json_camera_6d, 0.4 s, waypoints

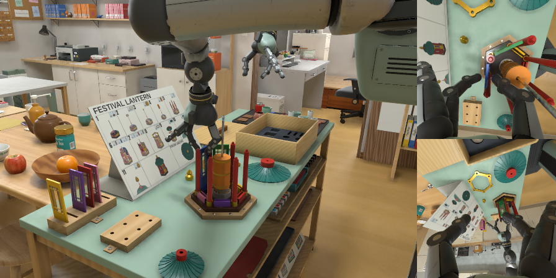R 168 -241 1240, -33 94 -7, 75 22 -63, 59, tips 0 -39 145, 23 102 130, 0 37 146, -23 102 129. L -18 24 973, 2 85 52, 87 24 -43, 18, tips 0 19 145, 23 -99 133, 0 -17 146, -23 -103 129. Base. Camera 1310, 1 -94 -33
{"right": {"position": [0.168, -0.241, 1.240], "rotation": [0.573, 0.260, 0.777, 0.749, 0.219, -0.625], "gripper": 0.059, "thumb": [0.000, -0.039, 0.145], "index": [0.023, 0.102, 0.130], "middle": [0.000, 0.037, 0.146], "ring": [-0.023, 0.102, 0.129]}, "left": {"position": [-0.018, 0.024, 0.973], "rotation": [0.493, -0.461, 0.738, 0.870, 0.242, -0.430], "gripper": 0.018, "thumb": [0.000, 0.019, 0.145], "index": [0.023, -0.099, 0.133], "middle": [0.000, -0.017, 0.146], "ring": [-0.023, -0.103, 0.129]}, "base": [0.000, 0.000, 0.000]}

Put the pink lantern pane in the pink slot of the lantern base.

{"right": {"position": [0.168, -0.241, 1.240], "rotation": [0.573, 0.260, 0.777, 0.749, 0.219, -0.625], "gripper": 0.059, "thumb": [0.000, -0.039, 0.145], "index": [0.023, 0.102, 0.130], "middle": [0.000, 0.037, 0.146], "ring": [-0.023, 0.102, 0.130]}, "left": {"position": [-0.019, -0.002, 0.964], "rotation": [0.515, -0.456, 0.726, 0.857, 0.249, -0.452], "gripper": 0.016, "thumb": [0.000, 0.018, 0.145], "index": [0.023, -0.103, 0.129], "middle": [0.000, -0.015, 0.145], "ring": [-0.023, -0.102, 0.130]}, "base": [0.000, 0.000, -0.001]}
